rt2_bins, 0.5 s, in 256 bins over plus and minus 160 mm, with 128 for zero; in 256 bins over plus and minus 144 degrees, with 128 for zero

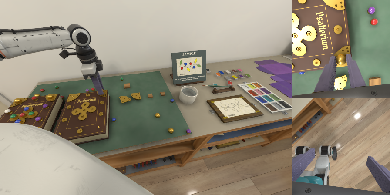R 311 -309 295, 0 0 -100, -17 -98 0, 128. L 415 441 93, 0 0 -100, 78 63 1, 25. Base. Head 27 46. Camera 142 37 480, 62 32 -72, 46 -89 0

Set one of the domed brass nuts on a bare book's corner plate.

0 128 128 128 128 128 128 0 128 128 123 128 128 128 254 128 128 128 128 128
